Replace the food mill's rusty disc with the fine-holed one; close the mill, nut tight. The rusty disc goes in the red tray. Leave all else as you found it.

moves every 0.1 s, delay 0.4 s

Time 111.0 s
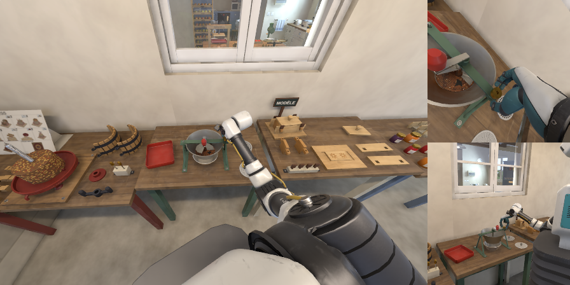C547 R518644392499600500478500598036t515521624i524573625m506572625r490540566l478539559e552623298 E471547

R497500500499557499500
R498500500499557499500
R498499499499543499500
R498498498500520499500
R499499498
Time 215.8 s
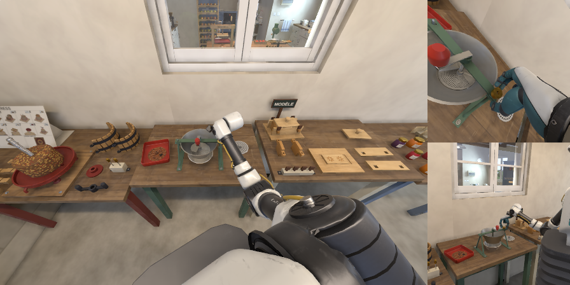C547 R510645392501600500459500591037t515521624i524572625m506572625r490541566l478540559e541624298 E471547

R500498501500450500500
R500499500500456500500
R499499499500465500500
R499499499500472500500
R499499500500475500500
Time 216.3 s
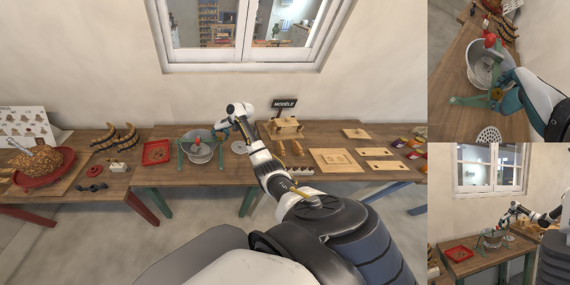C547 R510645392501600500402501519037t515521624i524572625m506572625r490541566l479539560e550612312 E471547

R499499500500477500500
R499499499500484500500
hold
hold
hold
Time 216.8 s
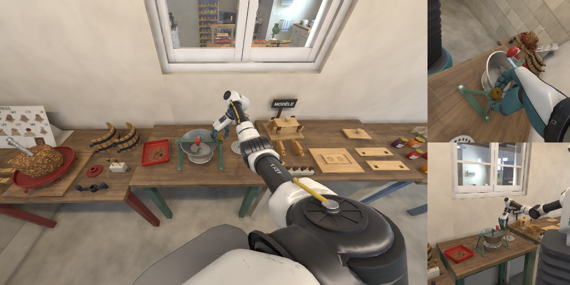C547 R510645392500600500408500462037t515521624i524572625m506572625r490541566l479539560e537595326 E471547

R500500498
hold
Rt500504500i500496500m500495500
hold
R500500499500501500500t500504500i500496500m500495500
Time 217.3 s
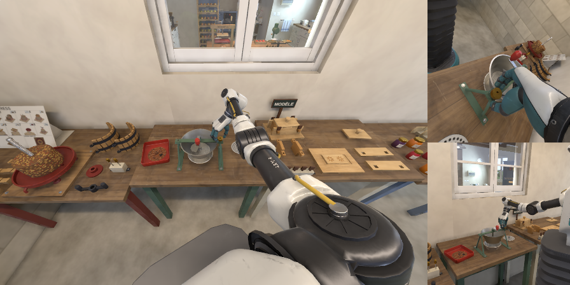C547 R510644392500600500412500453037t515521624i524572625m506572625r490541566l479539560e532588329 E471547

R500500499500502500500t500503500i500496500m500495500
R500499499500504500500t500503500i500496500m500499500
R500499499501509500500t500503500i500496500
R501500499501516499500t500504500i500501500
R501500498500525500500t500499500i500499499m500499499
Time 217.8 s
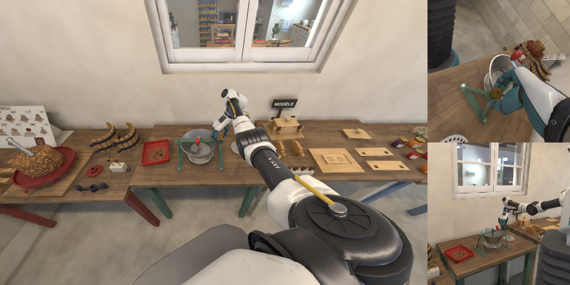C547 R510645392500600500411500454029t515525624i524568625m506568625r490541566l479539560e533588329 E471547

R500500498500532500500t501507499i499495499m500494498r500500499l500500499
R500500498500536500500t501515496i498490498m499490497r500500497l500500497
R500500499500542500500t502523492i498487496m499486495l501500497
R500500498501549500500i498488496r500500497
R499500498501552500500i498487496m500487495r500500497l501501497
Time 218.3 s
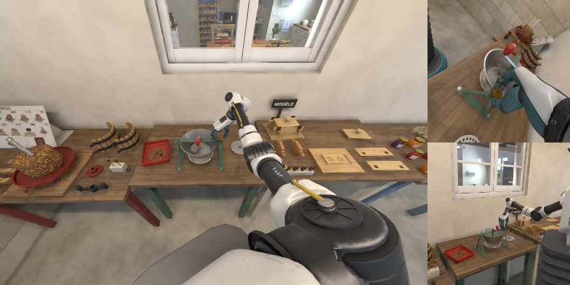C547 R511644392501600500402501482026t515527624i524568625m507569626r490541566l479539560e540599323 E471547

R499500499501553501500
R499500499501555501500r500500497
R499500499500554500500r500500497l500500498
R499500499500555499500t502518494i498488497m499488496l500500498
R499500499500557499500t502521493i498487496m499487495r500501497l500500498
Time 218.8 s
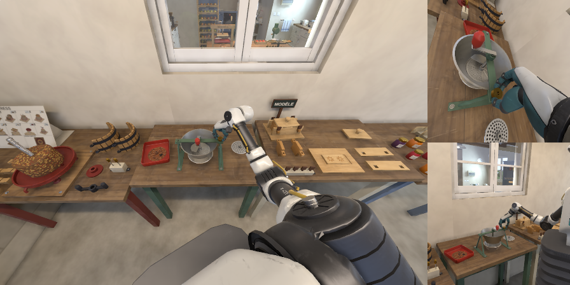C547 R510645392501600500415501552021t515530624i524566625m506567625r490540562l479539556e552616307 E471547

R499500499500558499500t502518494i498488497m500488496l500501498
R500500499500557499500t502521493i498487496m500487495
R500500499500557499500r500501499
R499500499500556499500t501520493m499488495l500501499
R499500499500555499500t500515496i498490498m500491497
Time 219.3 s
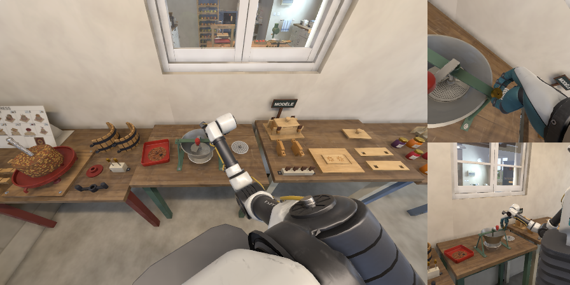C547 R510645392499600500499500600021t515530624i524566625m506566625r490540558l479540553e534625296 E471547

R499500499500553500500r499501499
R500500499500547500500t500515496i498491498
R500500499500538500500t501516495i499491497
R499500499500533500500t501519494i498490496m499490496
R499500499500530501500t501516495i499492497m499491497
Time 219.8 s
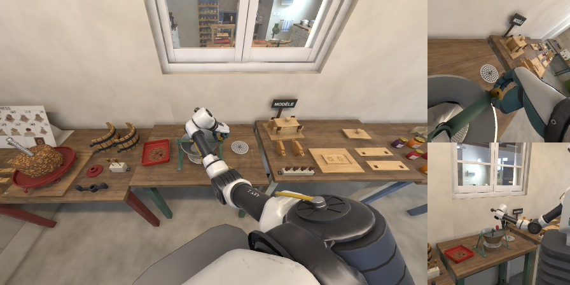C547 R510645392500600501590500543022t515529624i524565626m506566625r490542557l478542551e513615304 E471547

R499500498500521501500r500501500
R499500498499509500500
Ri498491498
Rt502518494i498490497m500490496
R500500498t502518495
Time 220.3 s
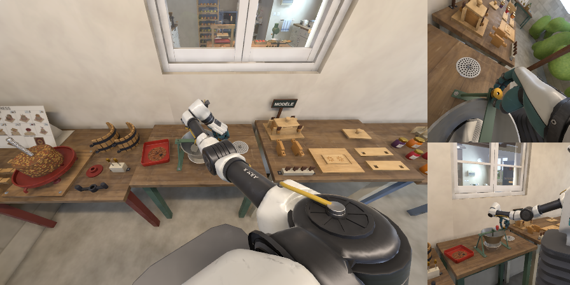C547 R510645392500600501598500480022t514529624i524565625m506566626r490542556l478542551e506594319 E471547

Rt501508498i499495499m500495499
R499500498501499500500t500499500i500501500m500501500
R499500498501497500500t499497500i500503500m500503500
R499500498500496500500t499496500i500504500m500505500
R500500499500492500500t499494500i500506500m500505500r500499502l500499501
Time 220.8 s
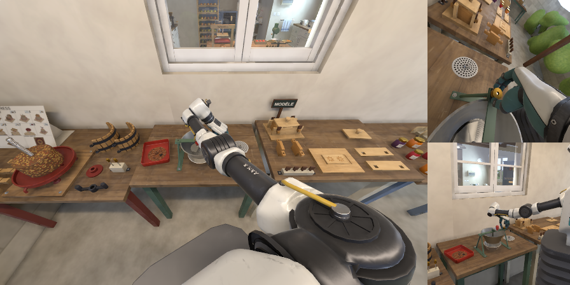C547 R510645392500600500597499476022t515529624i524565625m506566625r490543556l478542551e505589321 E471547

R500500499500487500500i499505500m500504500r500498506l501498505
R500500498500478500500i499503500r500499504l500498504
R499499498500468500500r500498506l500500505
R500500498500460500500t501499501r500499505l500499504
R500500498500453500500m500499500l501499504
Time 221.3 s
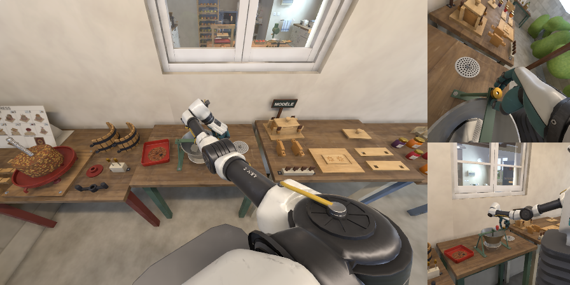C547 R510645392500600500599500485033t514524624i524571626m506572626r490543557l478541551e506593319 E471547

R500500498500447500500t501500500
R500500498501444500500r500500501
R501499498501443500500l500500501
R501499498500444500500
R500499499500444500500
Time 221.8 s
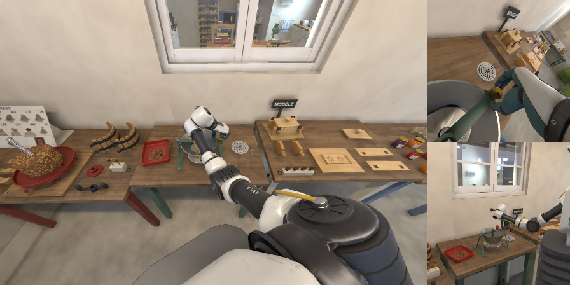C547 R510645392500600500591500542037t515521625i524573626m506573626r490540565l478539558e512612307 E471547

R500499499500444500500
R500499499500445500500
R500499500500445501500
R500499500500446501500
R500499500500462501500
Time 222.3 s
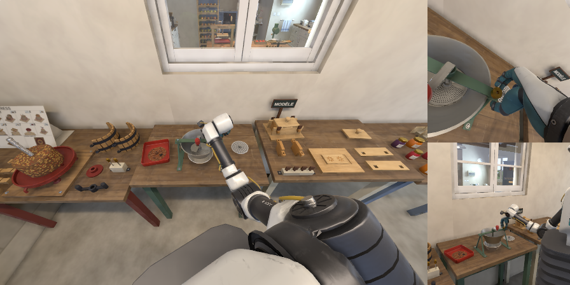C547 R510645392501600500511500599036t515521624i524573626m506572626r490540566l478539560e531625296 E471547

R500499500500483501500
hold
hold
Rt500502500i500497500m500497500
Rt500504500i500495500m500494500
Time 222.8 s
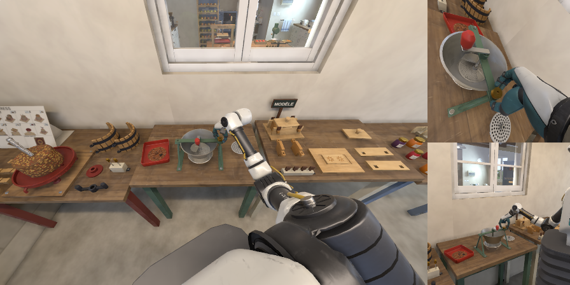C547 R510645392501600501426500567036t515521624i524573626m506572626r490540566l478539560e551619303 E471547

Rt500504500i500495500
Rt500504501i500494500m500494500
Rt500504500i500494500m500500499
Rt500504500i500499500
Rt500505500
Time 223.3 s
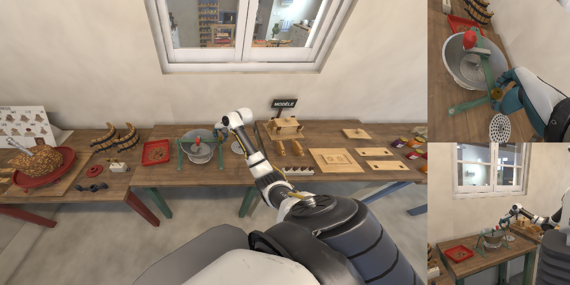C547 R510645392500600501425500566032t515523624i524570626m506570626r490540566l478539560e552618304 E471547

Rt500502499i500496499m500497499
Rt501516495i499487497m500490497r500500498l501501498
Rt502525490i498481494m499485494r500500497
Rt503528489i497482494m499485494l501501497
R499499499500506500500t503529488i497482494m499485494r500500497l501500497
R499499499500514500500t502524491i497485495m500488496r500500497
R499499499500518500500t503524491l500500498
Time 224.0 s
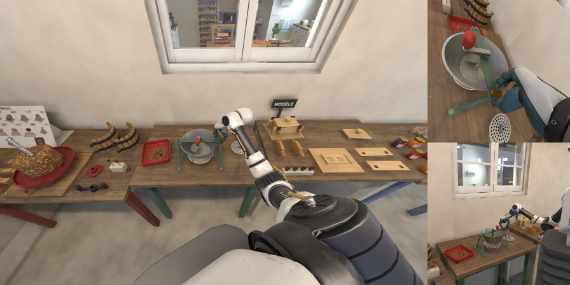C547 R510645392500600501425500566022t515530624i525566626m506567625r490540565l479539559e552618304 E471547

R499499499500519500500r500500497l500500498
R499500499500520500500l500500498
R499500499500520500500
R499499499500519500500r500501497l500501498
R499500499500519499500
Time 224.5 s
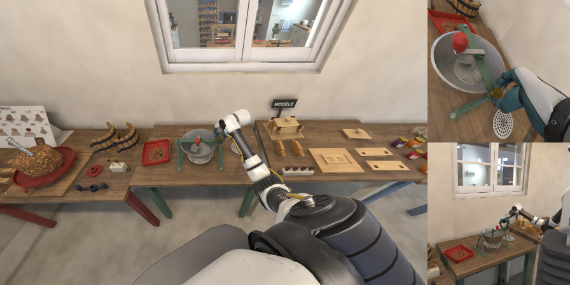C547 R510645392500600500439500580021t515530624i525565626m506566625r490540561l479540555e550620302 E471547

R499500499500519499500t505527489i497483494m500486494
R500499499500520500500t506531487i497482493m500484493r500501499l500501499
R500500499500520500500t505527490i497483495m500486495
R499500499500519499500t505524491i497485495m500488495r500501499l500501499
R499499499500519499500r499501499
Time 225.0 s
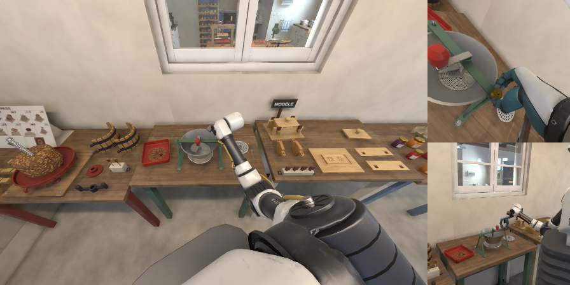C547 R510645392500600500472500596021t514530624i525565625m506566625r490541557l478541552e542624298 E471547

R499500499500519500500r499502499
R499500499500519500500
R499500499500519500500
R499499499500520500500
R499499499500520500500
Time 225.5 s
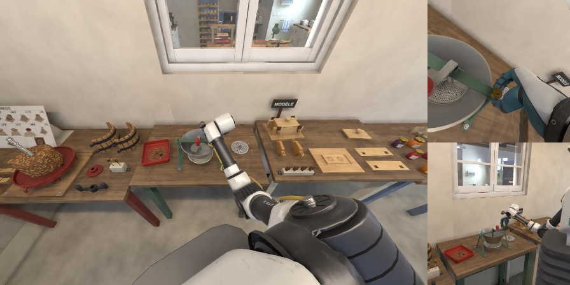C547 R510645392500600500507500600021t515530624i525565626m507566625r490542556l478542551e533625296 E471547

R499500499500519499500
R499500499500519499500
R499499499500514500500
hold
hold
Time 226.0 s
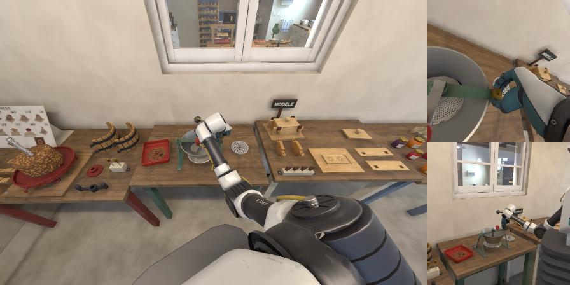C547 R510645392500600500542500591021t515529624i525565626m507566625r490543556l478542551e524623297 E471547

R499500499500510500500
R499500499500519500500t505528489i496483494m499487495
R499499499500516500500t505529488
R499499499500508500500
hold
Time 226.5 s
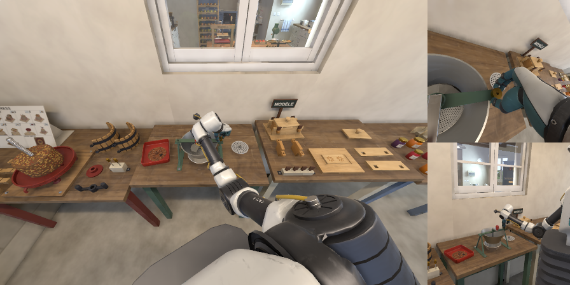C547 R510645392500600500557500582021t515529624i525565626m507566625r490543556l478542551e520621298 E471547

hold
R500499499500510499500
R500499499500519499500
R499500499500516500500
R499499499500508500500
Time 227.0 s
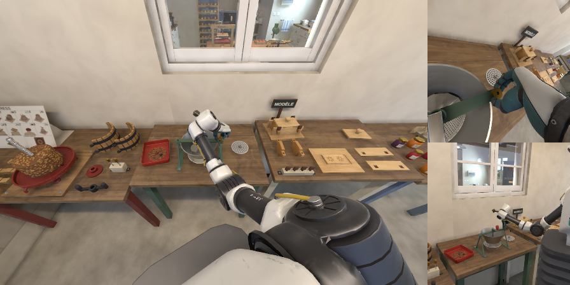C547 R510645392500600500572500570021t516530624i524565626m506566625r490543556l478542551e516619301 E471547

R499499499500503500500
Rt505531487i497481493m500486494
Rt505534484i497479492m500484493
Rt506538481i497477491m500483492
R500499498500502500500t506539480m499482492
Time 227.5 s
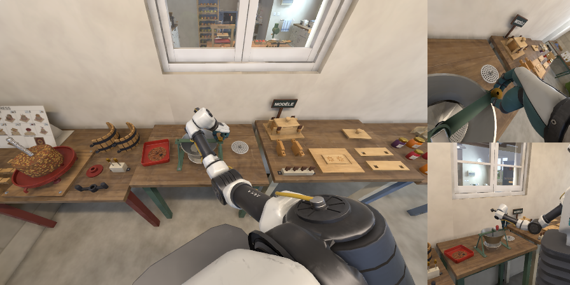C547 R510645392500600500585500553021t516530624i524565626m506566625r490543556l478542551e513615304 E471547

R500499499500510500500t506537483i497478492m499483493
R500499499500518500500t505529488i497482494m500487495
R500499499500516500500t506532486i496481493m501485494
R500499498500509500500t509536483i496479492m500483492
Rt511539480i495478491m499480491
hold
Rt512539480
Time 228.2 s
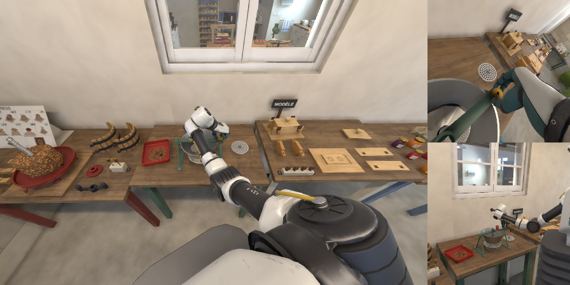C547 R510645392500600500589500545020t514530624i525564625m505566625r490543556l478542551e512612307 E471547

hold
Rt510531487i498483494m498485494
Rt503511497i499494498m499495498
R500500497500500500500t500499500i500501500m500501500
Rt500497500i499504500m501503500
Rt500495500i499505500m501505500
R500499498t502483500i500516500m500517500r500498504l501498504
R499498499500499500500t503480500i499522499m500517500r500499503l500499503
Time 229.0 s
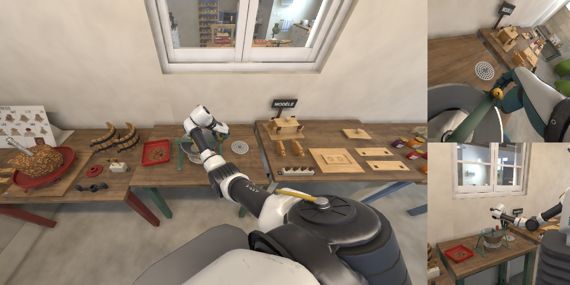C547 R510645392500600500594500535022t511529624i524564626m506567625r490543556l478542551e511610308 E471547

R499495499500492500500t503485500i500514499m499511499r500498507l501498506
R499492499500485500500t502494500r500499504
R500491499500482500500i500498500m499499500l500500503
R500490499500482500500r500500502l500500502
R499490498500482500500t501501500r500500502
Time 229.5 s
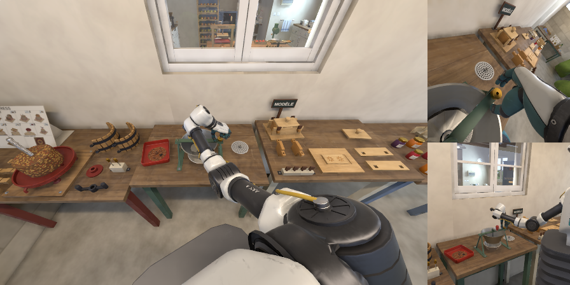C547 R510644392500600500593500537058t513512624i523584625m507584626r490542559l478540554e511610308 E471547

R499489497501482500500
R499481489501483500500r500500502l501500501
R499473480500483500500l501500501
R499473472500484500500
R500480468500485500500r500499501
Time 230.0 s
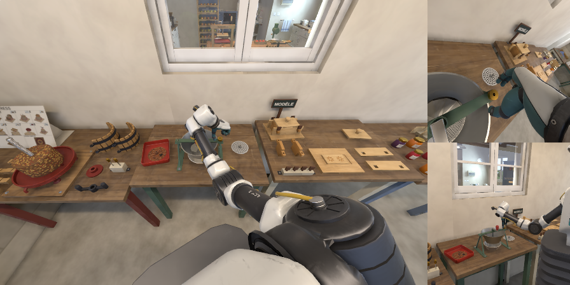C547 R510639392500600500576500565060t515509624i523584625m506584625r490541564l478539558e514616304 E471547

R500486470499487500500
R500490476499489500500
R500493481500491500500
R500495484500492499500
R499497490
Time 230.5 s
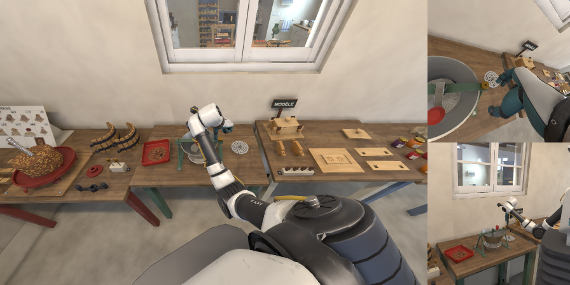C547 R510628380500600501554500584060t515509624i523584625m506584625r490540566l479539559e517622296 E471547

R499499496
R499500499
hold
hold
hold
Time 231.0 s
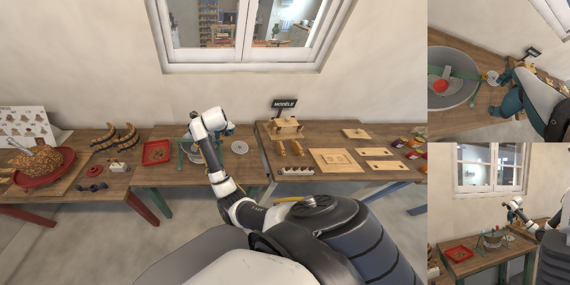C547 R510625372501600500542500591060t515509624i523584625m506584625r490540566l479539559e518626290 E471547

hold
hold
hold
hold
hold
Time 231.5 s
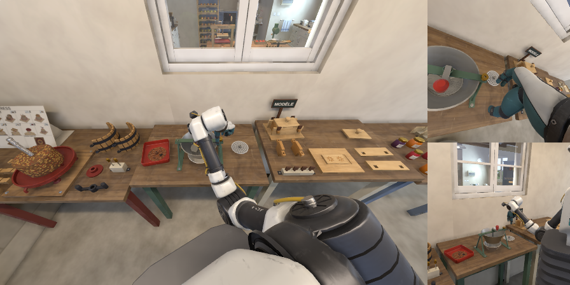C547 R510625372501600500542500591060t515509624i523584625m506584625r490540566l479539559e518626290 E471547

hold
hold
hold
hold
hold
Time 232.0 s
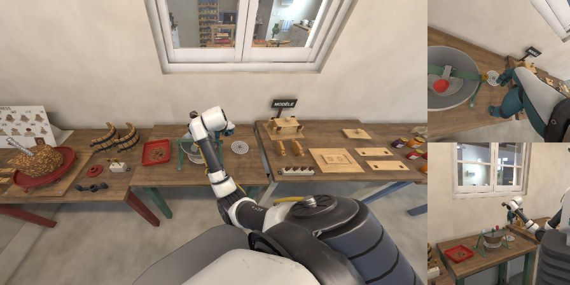C547 R510625372501600500542500591060t515509624i523584625m506584625r490540566l479539559e518626290 E471547

done
